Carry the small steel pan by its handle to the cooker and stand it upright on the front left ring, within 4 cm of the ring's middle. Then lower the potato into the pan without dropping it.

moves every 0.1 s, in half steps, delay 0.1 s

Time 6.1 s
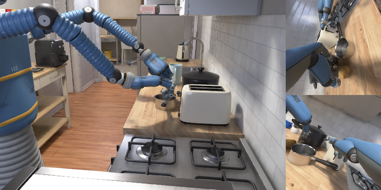C519 R528618570551585512585448508000t606652627i540614660m509618669r477610661e393505518 L540614647550582527452500588063t526486698i527364700m511430620r481435607e404500688

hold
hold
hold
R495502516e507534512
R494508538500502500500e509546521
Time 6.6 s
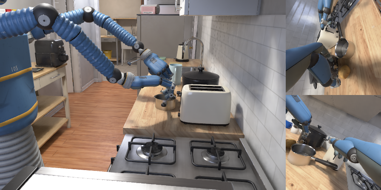C519 R528618570550586512585449508000t606652627i540614660m509618669r477610661e393504518 L540614647550582527452500588063t526486698i527364700m511430620r481435607e404500688

R497514562498504500500e511564527 L496494496
R500514576e510574531
R506516580e510586529
R512514577e511596527
R523522561502500498500e509610527
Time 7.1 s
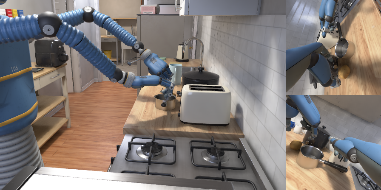C519 R528622585550586509586450507000t606652627i540614660m509618669r477610661e395512522 L540614647550582527452500588063t526486698i527364700m511430620r481435607e404500688

R530532540e507624520
R533542516e503626520 Le510530497
R528548500
R517554491
R505554488502500494500
